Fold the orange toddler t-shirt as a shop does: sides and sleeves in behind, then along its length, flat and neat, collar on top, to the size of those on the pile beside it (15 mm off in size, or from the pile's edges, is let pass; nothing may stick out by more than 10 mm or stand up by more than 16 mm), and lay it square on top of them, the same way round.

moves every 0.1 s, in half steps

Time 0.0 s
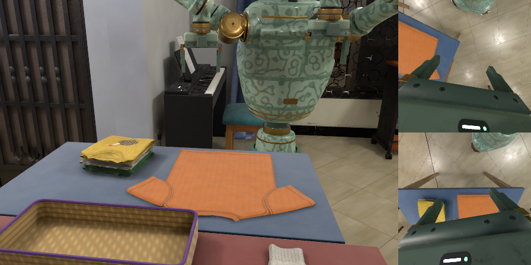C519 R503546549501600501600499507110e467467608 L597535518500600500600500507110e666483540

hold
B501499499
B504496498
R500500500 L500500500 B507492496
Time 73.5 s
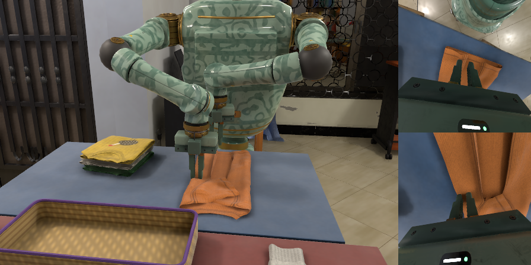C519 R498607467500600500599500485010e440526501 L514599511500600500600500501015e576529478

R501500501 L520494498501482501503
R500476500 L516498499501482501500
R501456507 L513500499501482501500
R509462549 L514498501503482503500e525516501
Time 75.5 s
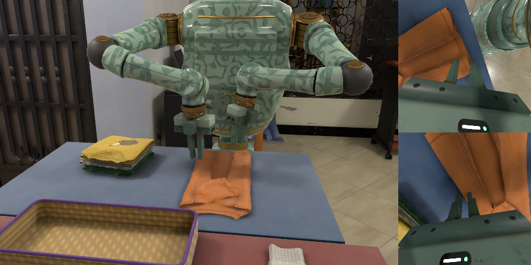C519 R498600485505600500592495461014e429525507 L531598510485599503570508571026e605540481

R490492525503530494503 L516500499504478504503
R490492528502532493500 L514500501503478503500
R492492529502534493500 L511500503504478502500
R490492528502534493500 L508502503506478503500e522520515
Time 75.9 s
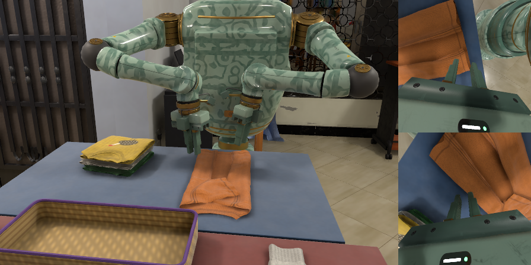C519 R496598491511599500578492438017e424527512 L534598510482598503555507583029e611542483

R490492528502534493504 L508502503506478503500
R496494531502536493500 L508502503506480503500
R502496531505538493500 L508502503504480504500
R507498531506536492500 L508502503504482504500
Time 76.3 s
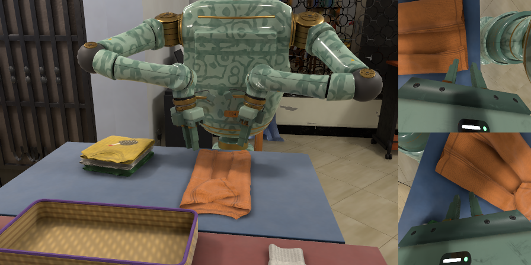C519 R496597497515599499558490419021e419530518 L535598510478598504542506591029e616546486

R511500530506536492504 L508502503506482503500
R513500532506536492500 L507502502504482502500
R510500532506534492500 L507502502504484502500
R510500532506534492500 L507500502504484502500
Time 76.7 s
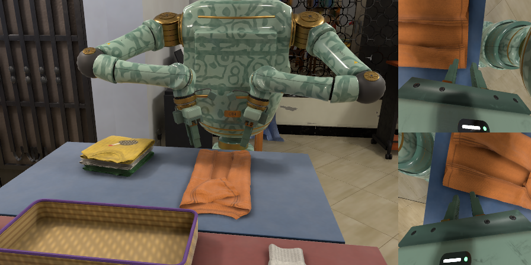C519 R498597504521598498535491407025e417534522 L537599511476597505530503595029e619548489

R511502530507534493503 L507500502503484503500
R512502527507532493500 L506502503503486503500
R512500527506530492500 L506502503504486502500
R509500524505528493500 L504500502504486502500
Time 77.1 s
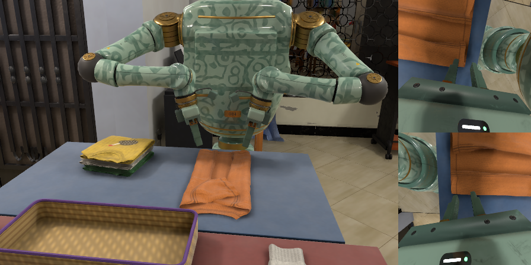C519 R500597510526597497512494401028e415539526 L538599511474596504519501598029e622549491

R510502526506528495500 L504500502503488503500
R515504525506526497500 L504500502
R519508523506524497503
R520508522506522497500
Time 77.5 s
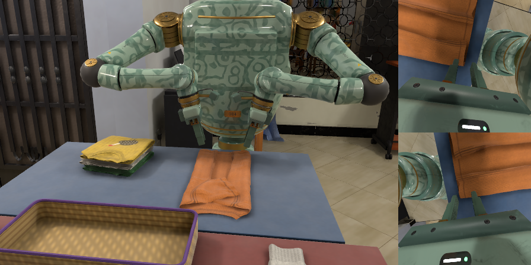C519 R504598514528596496493498400031e416543528 L539599511473596504515500599029e624550492

R518508519504520499500
R511504512503512500500
hold
hold
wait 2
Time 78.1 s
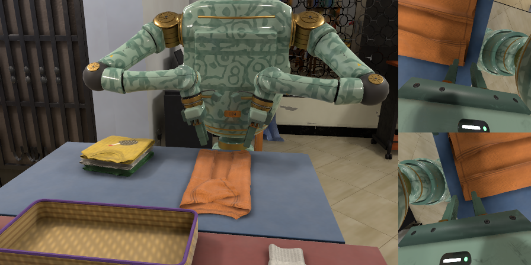C519 R505599516527596496485500401031e418546527 L539599511473596504515500599029e624550492

hold
R497508500494500503500 L499508499494500500500
R494518500490500504500 L496518498489500500500
R494520500487500504500e500494494 L493520501486500499500e480484481
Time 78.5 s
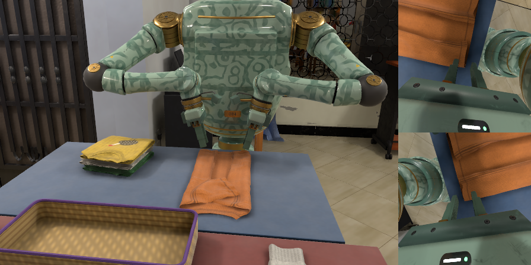C519 R505602516526596492485495401031e418547528 L538602511473596499515505599029e623551492

R493518498487500504500e501476480 L497520500486498499500e473456462
R496516498491500502500e502474479 L501516499e482458468
R497514500e503484486 L503512500497500500500e492480486
R500510500e502490490 L501510501e496492496
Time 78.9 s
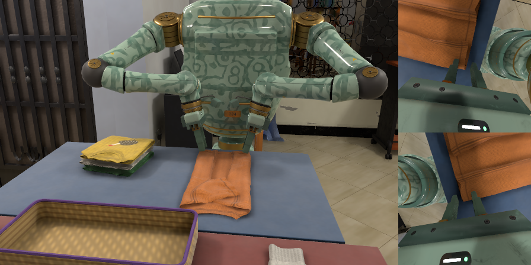C519 R504605516524596486485490402031e419543524 L538605511473596494515510598029e619544487

R501510501e503492492 L500510500e496496496
R500510500e503492492 L500510500e496496496
R499510501e503494492 L500510500e497496497
Re502496496
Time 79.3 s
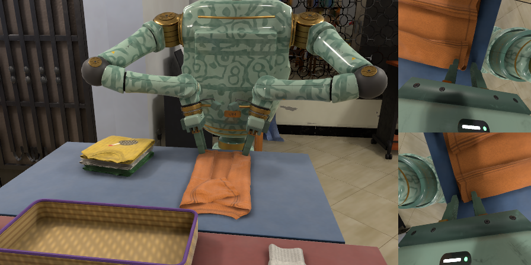C519 R504607516524596487485490402031e419541523 L538607511473596494515510598029e618543486

R501502501
hold
hold
R500500497500500500494 L500502500500500500496
R500500494500500500490 L500502497500500500492
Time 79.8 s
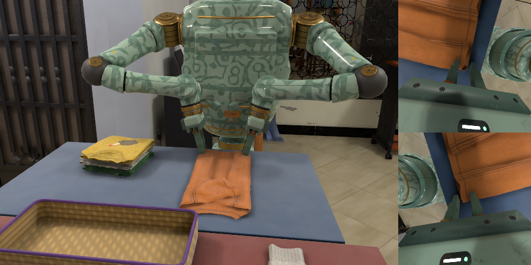C519 R504607516524596487485490402021e419541522 L538607511473596494515510598021e618543486

R500500494 L499500496
R500498494499500499496 L500500494500500500496
R500498494 L499500496
R499500496500500500496 L499500496500500500496
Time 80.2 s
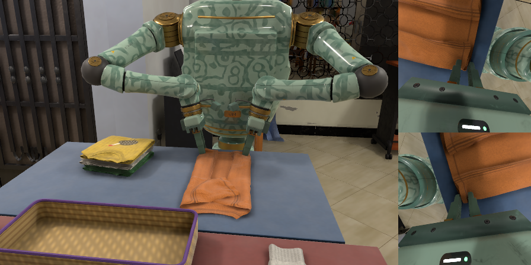C519 R504607514525596486485490402013e419541522 L538607509473596494515510598013e619543486

R499500496 L499500496
R499498496500500500495 L500500494500500500496
R499498496 L500500494
R499498496 L500500494500500500495
